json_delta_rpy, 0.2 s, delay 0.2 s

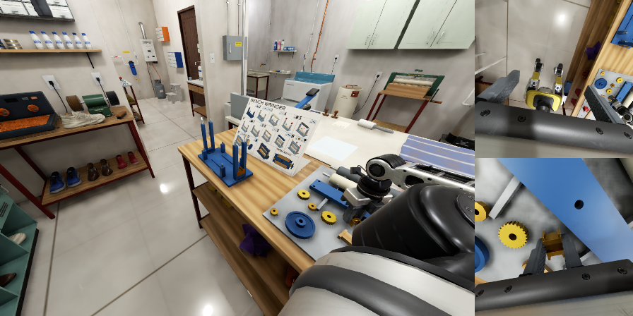R 109 -550 36, -1 0 -100, -53 -85 0, 27. L 404 15 531, 0 0 -100, 0 -100 0, 110. Base. Head -40 34. Camera 108 -57 491, 63 -53 -56, -64 -77 0

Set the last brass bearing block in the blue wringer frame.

{"right": {"position": {"x": 13.8, "y": 4.3, "z": 40.3}, "rotation": {"roll": -0.1, "pitch": 0.0, "yaw": -2.0}, "grip": 0.23}}
